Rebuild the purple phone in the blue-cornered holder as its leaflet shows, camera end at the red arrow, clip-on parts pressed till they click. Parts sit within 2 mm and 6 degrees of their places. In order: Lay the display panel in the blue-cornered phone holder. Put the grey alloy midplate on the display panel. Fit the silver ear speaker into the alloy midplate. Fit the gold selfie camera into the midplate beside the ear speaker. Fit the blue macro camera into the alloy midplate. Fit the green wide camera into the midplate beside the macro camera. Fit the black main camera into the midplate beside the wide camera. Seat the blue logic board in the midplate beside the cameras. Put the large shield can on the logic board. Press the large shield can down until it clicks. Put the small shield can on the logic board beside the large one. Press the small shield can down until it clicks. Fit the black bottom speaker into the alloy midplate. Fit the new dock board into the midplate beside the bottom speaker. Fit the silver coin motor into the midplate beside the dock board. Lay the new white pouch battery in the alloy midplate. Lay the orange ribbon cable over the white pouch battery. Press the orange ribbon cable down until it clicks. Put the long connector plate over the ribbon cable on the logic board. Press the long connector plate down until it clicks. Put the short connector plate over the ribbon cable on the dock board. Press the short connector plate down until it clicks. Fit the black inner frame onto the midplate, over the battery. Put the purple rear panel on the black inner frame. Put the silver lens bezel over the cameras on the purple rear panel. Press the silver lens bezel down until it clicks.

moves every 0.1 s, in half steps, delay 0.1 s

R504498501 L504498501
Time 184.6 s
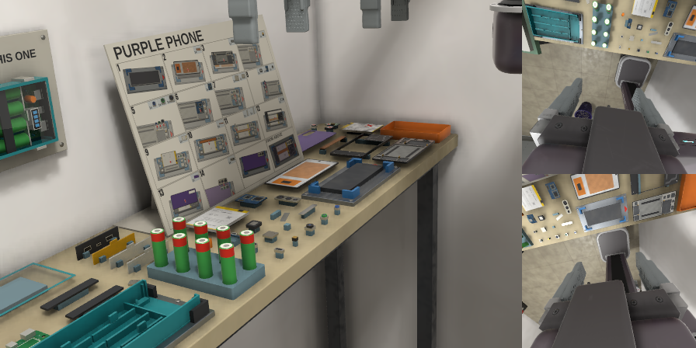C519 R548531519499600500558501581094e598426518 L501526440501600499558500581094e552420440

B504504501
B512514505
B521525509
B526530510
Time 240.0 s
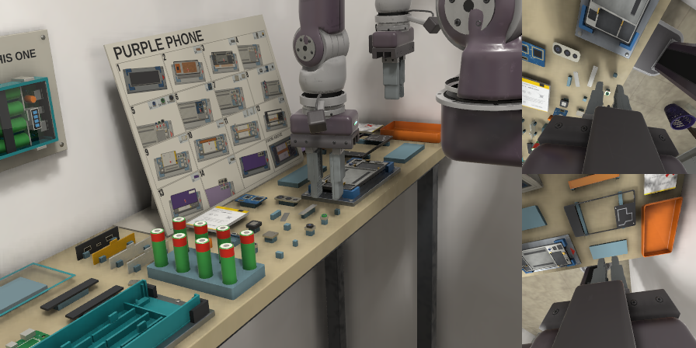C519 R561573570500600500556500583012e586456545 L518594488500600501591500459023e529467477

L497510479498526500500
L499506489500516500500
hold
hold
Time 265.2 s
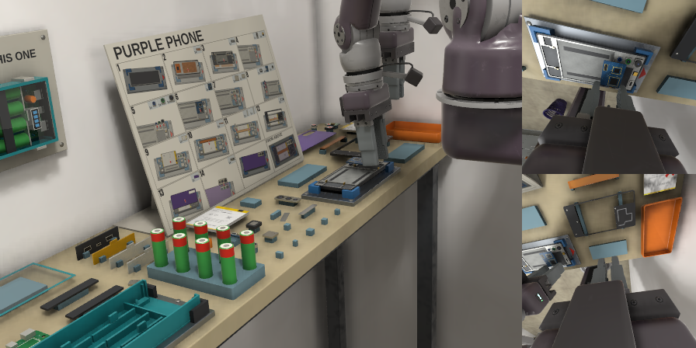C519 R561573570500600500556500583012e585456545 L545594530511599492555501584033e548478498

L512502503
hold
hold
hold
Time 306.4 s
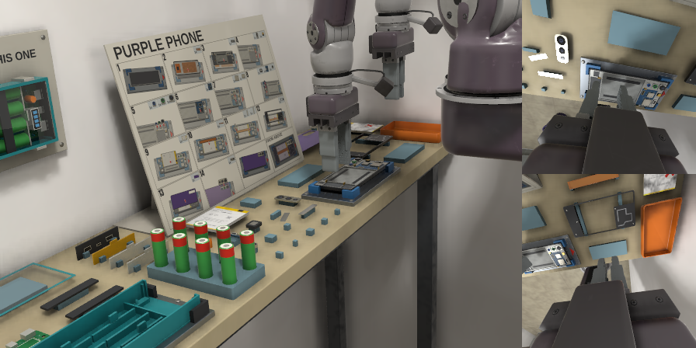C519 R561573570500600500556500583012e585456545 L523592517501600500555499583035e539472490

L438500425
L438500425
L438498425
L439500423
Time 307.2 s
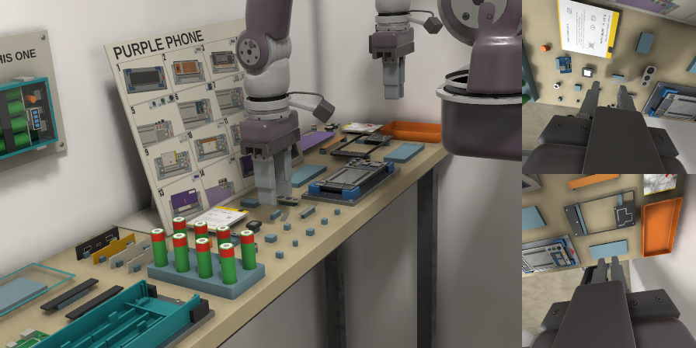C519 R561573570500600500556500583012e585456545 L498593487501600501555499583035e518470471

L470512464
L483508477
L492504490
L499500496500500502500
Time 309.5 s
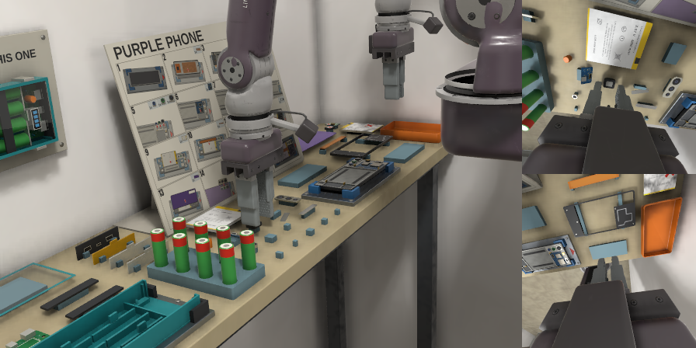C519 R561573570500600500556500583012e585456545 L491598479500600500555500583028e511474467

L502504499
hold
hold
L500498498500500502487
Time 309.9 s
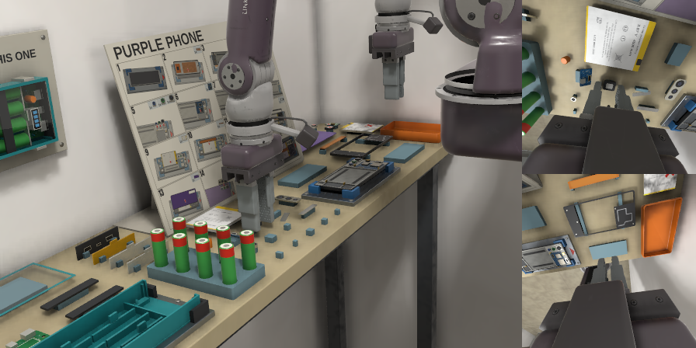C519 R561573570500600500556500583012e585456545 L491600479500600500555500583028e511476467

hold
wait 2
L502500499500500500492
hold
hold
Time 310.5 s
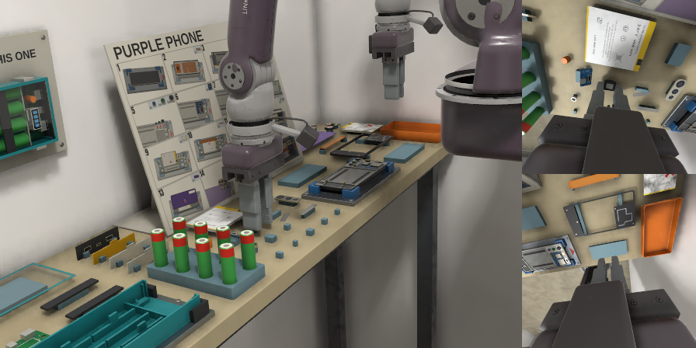C519 R561573570500600500556500583012e585456545 L491600479500600500555500583020e511476467

L502490499
L502482499
L502472500
L505468503
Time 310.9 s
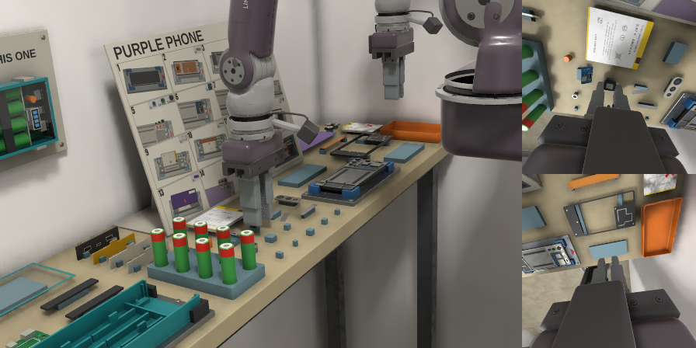C519 R561573570500600500556500583012e585456545 L491598479500600500555501583020e512474467

L520476511
L533486523
L552494538
L568498548
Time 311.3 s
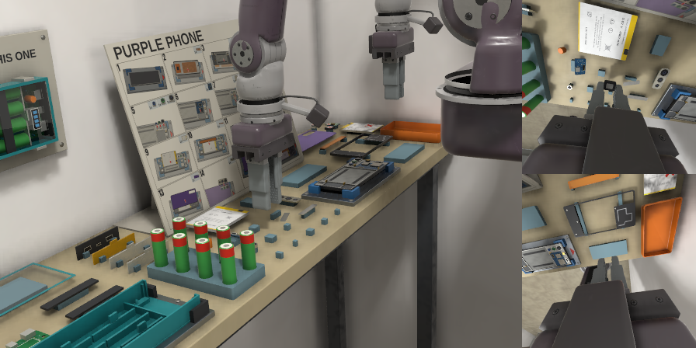C519 R561573570500600500556500583012e585456545 L496593483499600499555501583020e516470468

L573498553502500499500
L575498554
L577500554
L576500552
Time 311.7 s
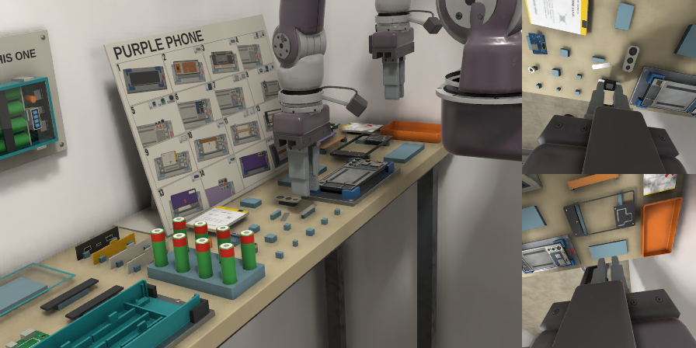C519 R561573570500600500556500583012e585456545 L512593495499600500555501583020e526469477

L570502548
L563506545
L551508535
L537506524
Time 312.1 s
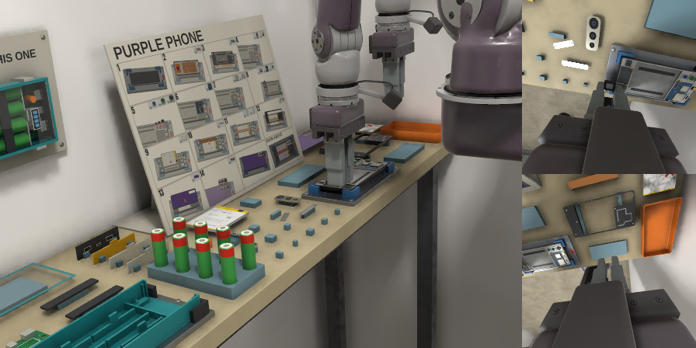C519 R561573570500600500556500583012e585456545 L526594505499600500555501583020e537469485

L521504514
L509502504
hold
hold
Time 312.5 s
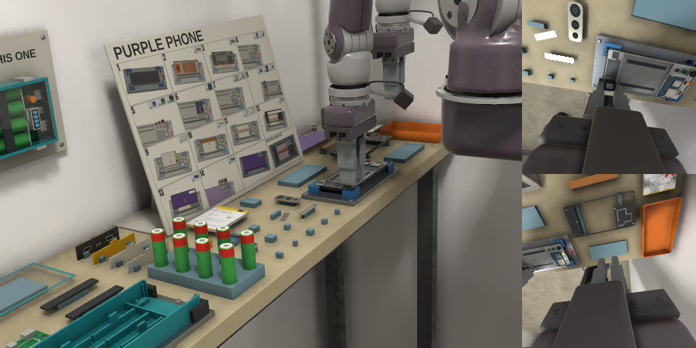C519 R561573571500600500556500583012e585456545 L530595508500600500555500583020e540471488

L500498498
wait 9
L501502496
L501504496
L501504496
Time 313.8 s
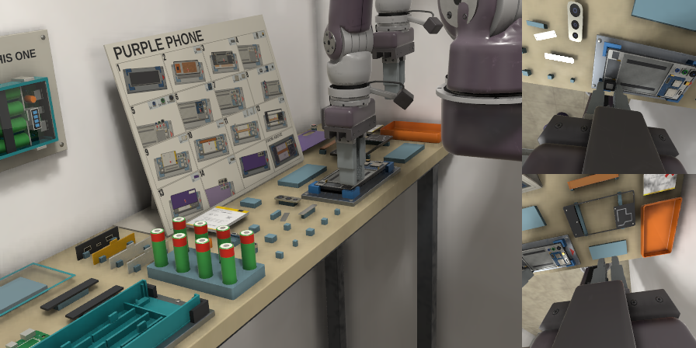C519 R561573570500600500556500583012e585456545 L530595508500600500555500583020e540471488

L502504499
L502506499
L500506498
L498502500
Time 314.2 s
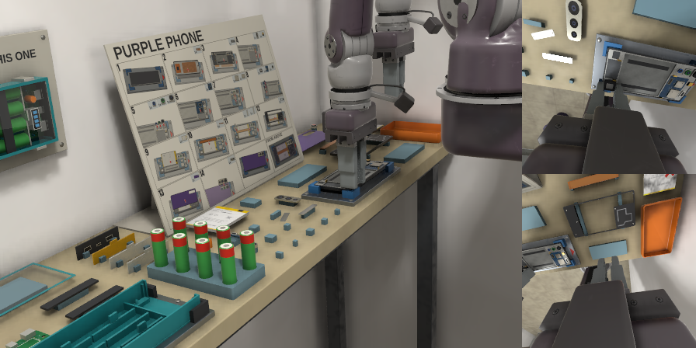C519 R561573570500600500556500583012e585456545 L531597508500600500555500583020e540472489

hold
L496502501
hold
hold
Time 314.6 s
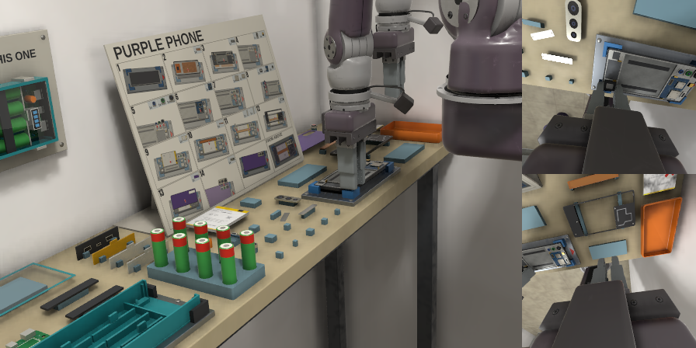C519 R561573570500600500556500583012e585456545 L530597508500600500555500583020e540472489

L500498498
hold
hold
hold
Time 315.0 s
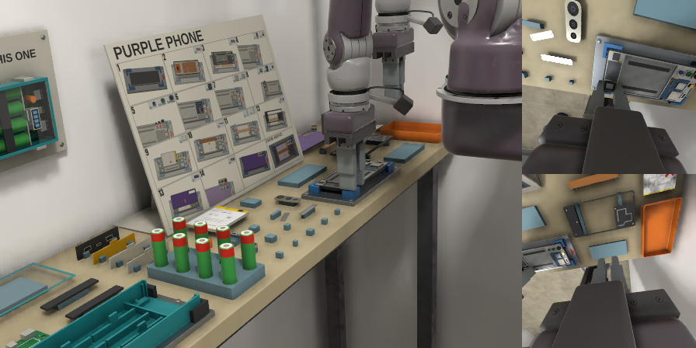C519 R561573571500600500556500583012e585456545 L530597508500600500555500583020e540473489

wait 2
L500498498500500500510
L500498498500500500504
L500496498
L500490498
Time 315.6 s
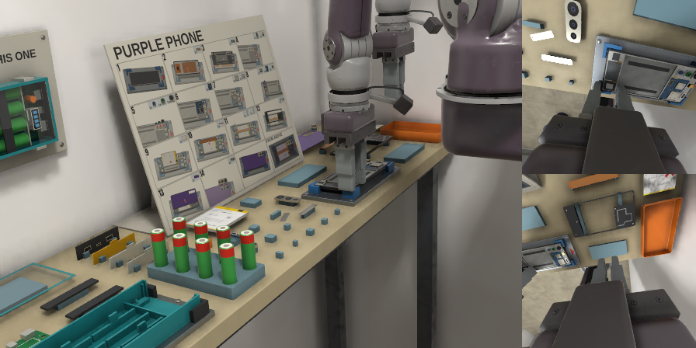C519 R561573570500600500556500583012e585456545 L530597508500600500555500583026e540472489

L501482496500502500500
L501476496500506500500
L494478492500514500512
L484488484500524500500
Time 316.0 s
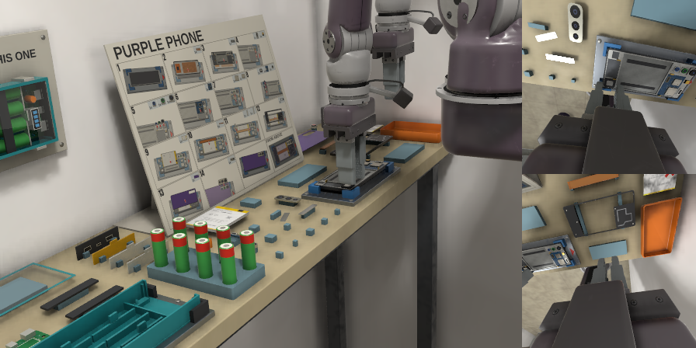C519 R561573570500600500556500583012e585456545 L530594508500600500557500582024e540470487

L473496477500532500500
L464498470500536500500
L459498465500536500500
L455498464500536502500
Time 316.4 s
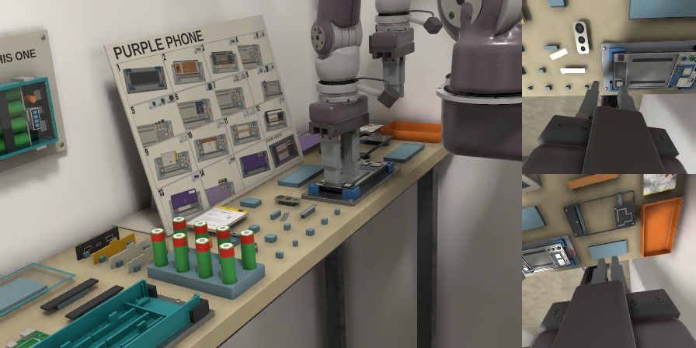C519 R561573571500600500556500583012e585456545 L525592504500600500574500567036e536468484

L455498464500536502500
L458500463500536502500
L458500463500536502500
L456498462498536501500
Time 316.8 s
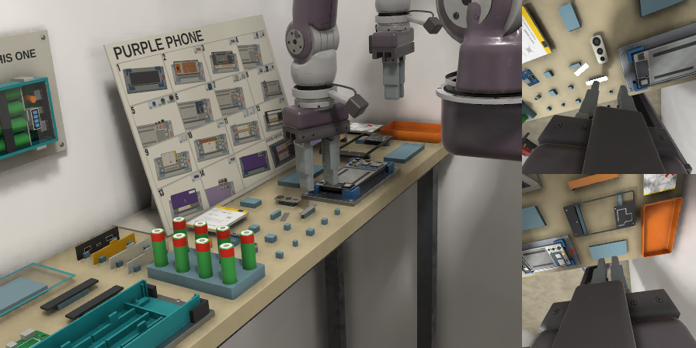C519 R561573570500600500556500583012e585456545 L515592496500600501590500544036e529468478

L455498464498536501500
L455500464500536502500
L457500465500536500500
L457498465500534502500
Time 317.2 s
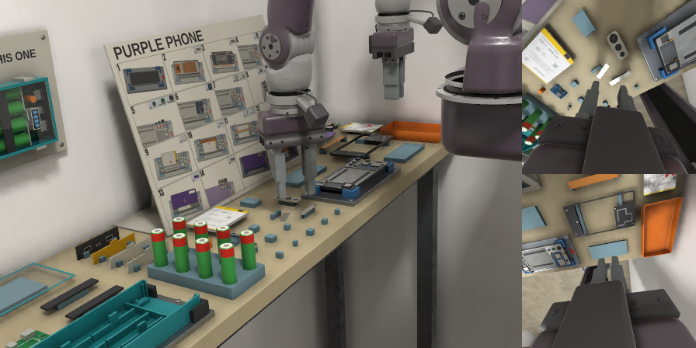C519 R561573570500600500556500583012e585456545 L505592488500600500599500517036e522468472

L455498464500536502500
L455498464498536501500
L455500464498536501500
L457500465500536502500
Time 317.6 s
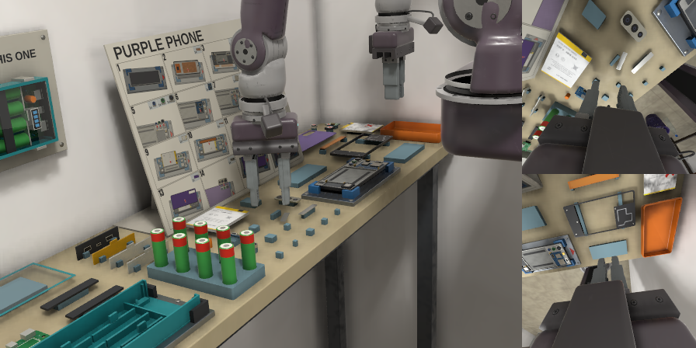C519 R561573570500600500556500583012e585456545 L495592481500600500599500489036e516469466

L459504467500536502500
L460510469500536502500
L467514473500534502500
L476514480500532502500
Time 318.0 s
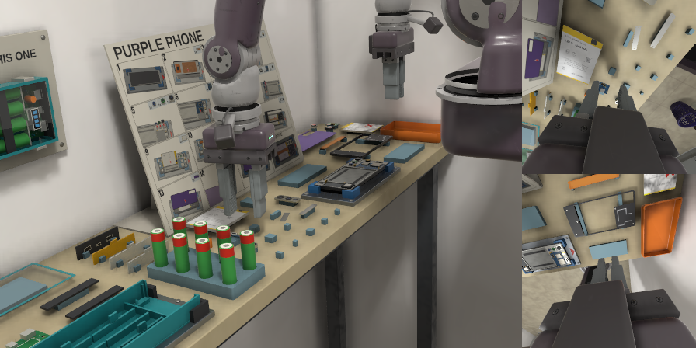C519 R561573570500600500556500583012e585456545 L485594474500600500593500462036e511471461

L484510488500524500500
L494504492500514500500
L499500496500506502500
L500500498
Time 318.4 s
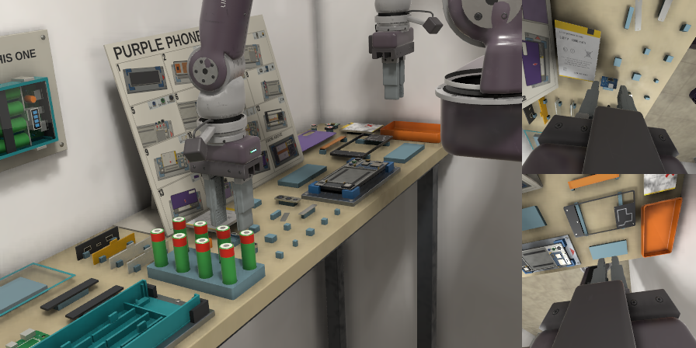C519 R561573570500600500556500583012e585456545 L481596471501600501584500446036e507474459

hold
hold
hold
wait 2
L502496500
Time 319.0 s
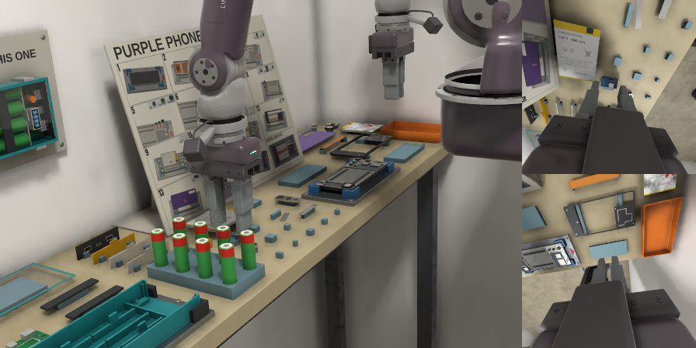C519 R561573570500600500556500583012e585456545 L481597470500600500584500445036e507474459

hold
hold
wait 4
L502506499
L502514499
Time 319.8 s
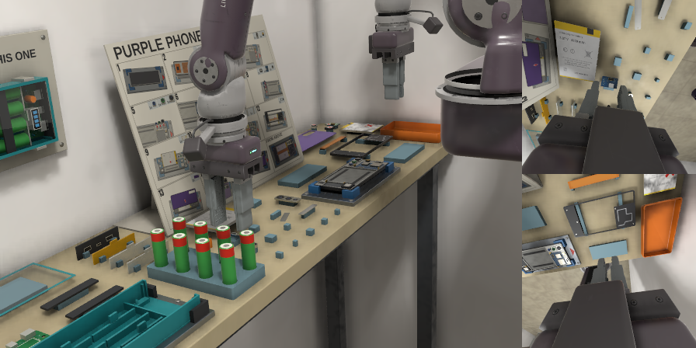C519 R561573570500600500556500583012e585456545 L481596471500600500584500445036e508474459

L502516499500502500500
L502516499
L502516499
L500516500500500500500
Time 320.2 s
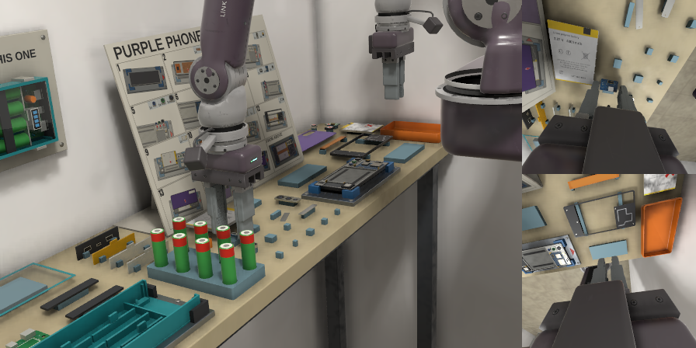C519 R561573570500600500556500583012e585456545 L482600471500600500583500445036e506477460

L500510500
L502506499
hold
hold
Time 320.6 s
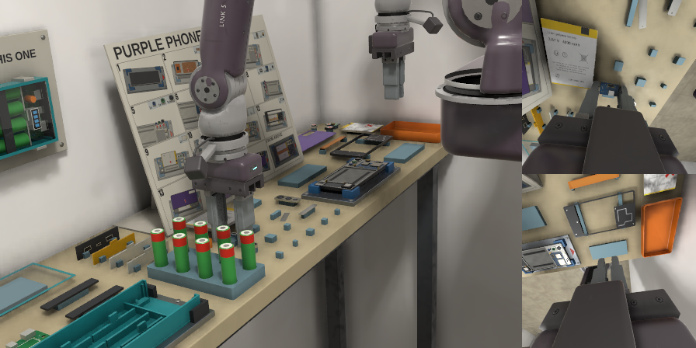C519 R561573570500600500556500583012e585456545 L481603471500600500583500445036e505479461

L500498500500500500490
hold
hold
L502498499
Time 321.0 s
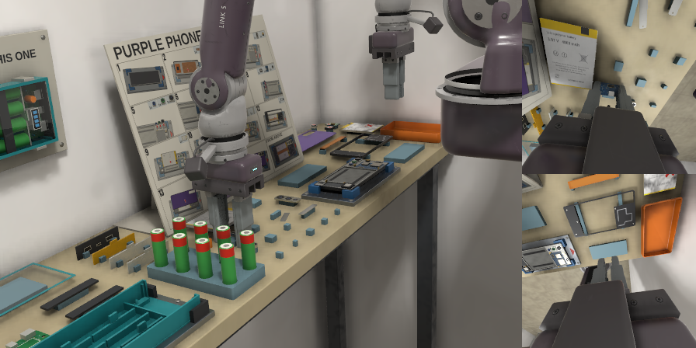C519 R561573570500600500556500583012e585456545 L481603471501600500583500445031e505479461

L502498499500500500492
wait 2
L502490499
L502480499
L502470499
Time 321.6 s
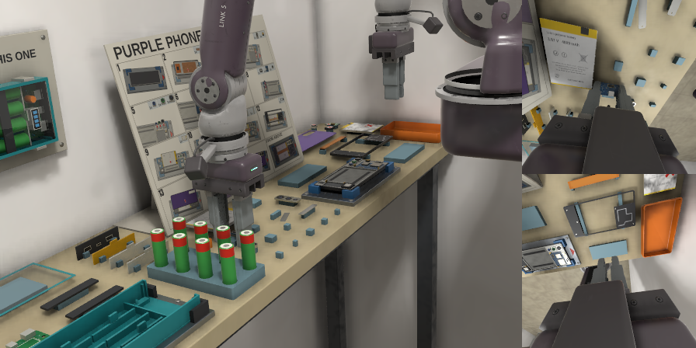C519 R561573570500600500556500583012e585456545 L481602471501600500583500445031e505479461

L504464501
L507470512
L514484528500500500500
L522494553
